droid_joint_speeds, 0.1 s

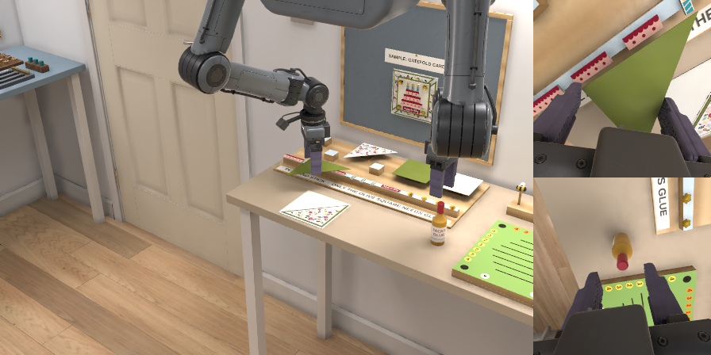R joints -40 18 -19 122 -7 -78 -57, 162 -183 157, 0 1 -100, 100 0 0, 50. L joints -29 11 -7 101 -16 -70 -17, 224 234 69, 0 1 -100, -69 -72 0, 91. Torso joints 772. Base. Camera -1146 -764 963, 67 57 -48, 63 -77 -4

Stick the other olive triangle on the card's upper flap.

[0.00, 0.00, 0.00, 0.00, 0.00, 0.00, 0.00, 0.47, -0.22, 0.34, -0.74, -0.03, 0.69, 0.34, 0.15, 0.04, 0.000, 0.000, 0.000, 0.00]
